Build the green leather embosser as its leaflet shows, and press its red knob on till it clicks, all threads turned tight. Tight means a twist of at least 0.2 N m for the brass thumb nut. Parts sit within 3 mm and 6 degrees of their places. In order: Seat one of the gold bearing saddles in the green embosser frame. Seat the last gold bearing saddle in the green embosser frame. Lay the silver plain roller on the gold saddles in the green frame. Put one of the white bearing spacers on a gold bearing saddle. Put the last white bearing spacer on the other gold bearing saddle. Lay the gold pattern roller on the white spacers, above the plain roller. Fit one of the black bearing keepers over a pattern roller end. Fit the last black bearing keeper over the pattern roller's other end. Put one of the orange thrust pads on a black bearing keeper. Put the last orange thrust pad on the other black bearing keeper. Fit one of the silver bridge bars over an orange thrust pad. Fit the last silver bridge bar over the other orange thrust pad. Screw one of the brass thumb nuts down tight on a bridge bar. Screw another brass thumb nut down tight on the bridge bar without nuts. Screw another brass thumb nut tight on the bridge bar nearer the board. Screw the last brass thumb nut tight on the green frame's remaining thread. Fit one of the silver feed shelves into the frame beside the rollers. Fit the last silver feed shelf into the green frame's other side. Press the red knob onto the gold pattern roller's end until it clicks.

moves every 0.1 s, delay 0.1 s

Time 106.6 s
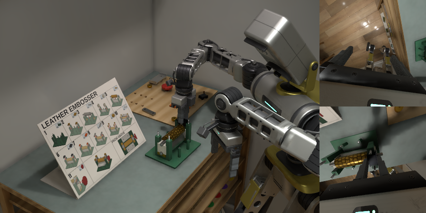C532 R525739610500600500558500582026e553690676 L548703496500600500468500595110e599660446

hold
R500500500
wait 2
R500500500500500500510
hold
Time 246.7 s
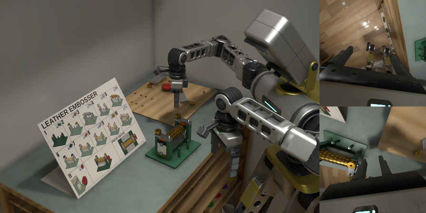C532 R520733637499600500486500599035e575688686 L548703496500600500468500595110e599660446

R518507542500450500500e543504507
R518507543501451500500e542501504
R518507543501452500500e540501501
R519509545501453500500e539503499 Le500499500
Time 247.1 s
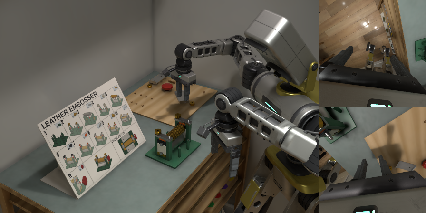C532 R528736655500600500422500563035e594690688 L548703496500600500468500595110e599660446

R520510548500454500500e536503496
R520512548500456500500e535501495
R519517544501463500500e528502494
R515521535501472500500
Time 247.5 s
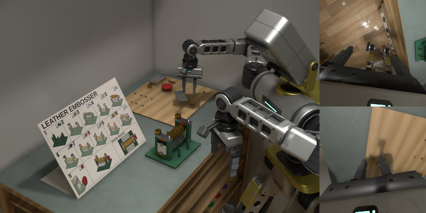C532 R536741676500600499400500502035e609691686 L548703496500600500468500595110e599660446

R509521521501484500500
R504518509501494500500
R501513502
R500508500500500500500
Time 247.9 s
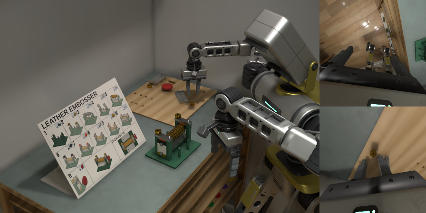C532 R540750684500600500402500481035e612691685 L548703496500600500468500595110e599660446

hold
hold
hold
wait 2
R499512500
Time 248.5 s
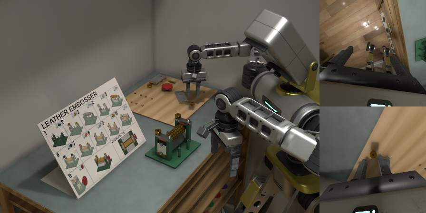C532 R540751684500600500402500482035e612691685 L548703496500600500468500595110e599660446

R498524500e494503501
R498525501e495504501
R499519501e496503501
R500512500e499502500
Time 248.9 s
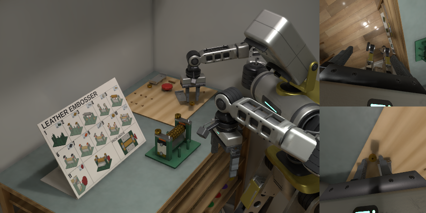C532 R539760684500600500402500482035e610692686 L548703496500600500468500595110e599660446

R501507499
R500503500
R500502500500499500465
hold
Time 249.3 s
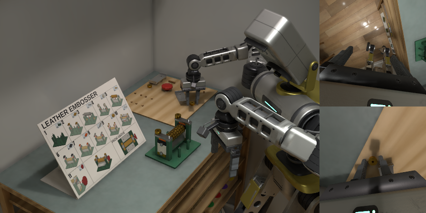C532 R539762684500600500402500481035e610692686 L548703496500600500468500595110e599660446

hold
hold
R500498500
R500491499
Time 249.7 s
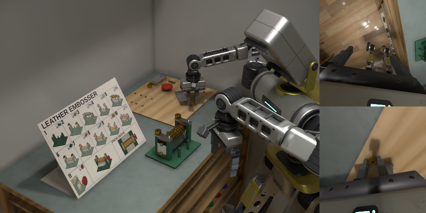C532 R539762684500600500402500481025e610692685 L548703496500600500468500595110e599660446

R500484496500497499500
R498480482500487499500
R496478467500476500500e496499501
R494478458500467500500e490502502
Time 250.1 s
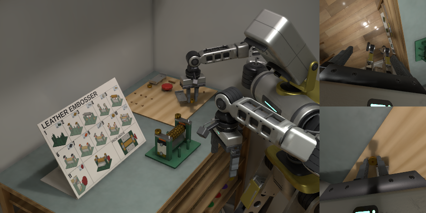C532 R538754676500600500407500462025e609691686 L548703496500600500468500595110e599660446

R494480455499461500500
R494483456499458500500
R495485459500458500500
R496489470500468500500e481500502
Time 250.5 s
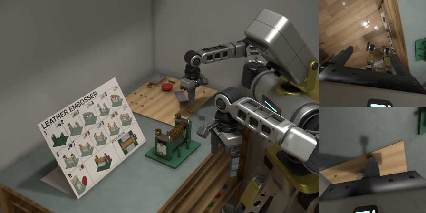C532 R536746657500600501447500415000e602690687 L548703496500600500468500595110e599659446

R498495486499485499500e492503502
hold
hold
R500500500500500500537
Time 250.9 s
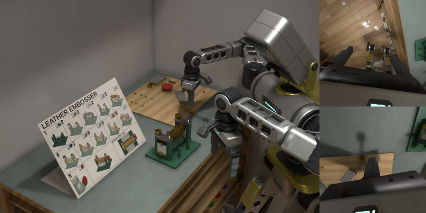C532 R535745654500600500459500409000e599691687 L548703496500600500468500595110e599660446

hold
hold
hold
hold
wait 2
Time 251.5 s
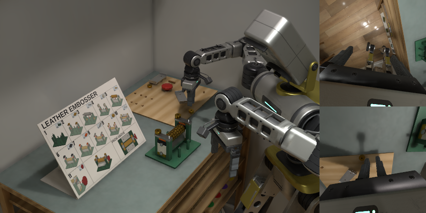C532 R535745654500600500459500409037e599691687 L548703496500600500468500595110e599660446

hold
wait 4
R502497510500497500500
R503496520500493500500
R504502527500492500500
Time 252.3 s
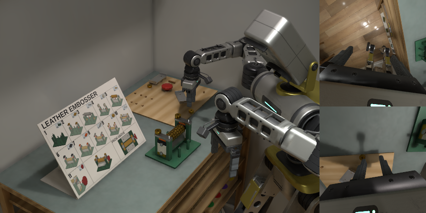C532 R536744657500600500462500408037e602691687 L548703496500600500468500595110e599660446

R504511528500492500500
R503515520500494500500
R501514509e505503499
R500510502
